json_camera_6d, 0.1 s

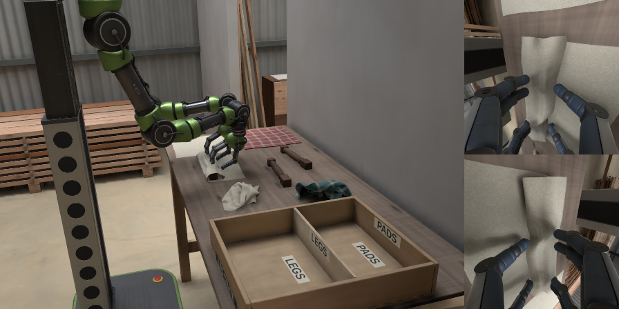R -56 35 1761, -60 78 19, -76 -47 -45, 38, tips 0 -28 145, 12 27 146, -12 27 147. L -82 -3 1865, -55 83 5, 79 50 34, 38, tips 0 28 145, 12 -27 146, -12 -27 147. Base. Camera 685, -4 -94 -35
{"right": {"position": [-0.056, 0.035, 1.761], "rotation": [0.261, 0.418, -0.870, -0.758, -0.468, -0.453], "gripper": 0.038, "thumb": [0.000, -0.028, 0.145], "index": [0.012, 0.027, 0.146], "middle": [-0.012, 0.027, 0.147]}, "left": {"position": [-0.082, -0.003, 1.865], "rotation": [-0.258, -0.229, 0.938, 0.794, 0.503, 0.342], "gripper": 0.038, "thumb": [0.000, 0.028, 0.145], "index": [0.012, -0.027, 0.146], "middle": [-0.012, -0.027, 0.147]}, "base": [0.000, 0.000, 0.000]}

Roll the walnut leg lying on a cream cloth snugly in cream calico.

{"right": {"position": [-0.058, 0.034, 1.760], "rotation": [0.262, 0.420, -0.869, -0.786, -0.429, -0.444], "gripper": 0.044, "thumb": [0.000, -0.031, 0.145], "index": [0.012, 0.030, 0.146], "middle": [-0.012, 0.030, 0.147]}, "left": {"position": [-0.084, -0.002, 1.864], "rotation": [-0.254, -0.231, 0.939, 0.820, 0.463, 0.336], "gripper": 0.044, "thumb": [0.000, 0.031, 0.145], "index": [0.012, -0.030, 0.146], "middle": [-0.012, -0.030, 0.147]}, "base": [0.000, 0.000, 0.000]}
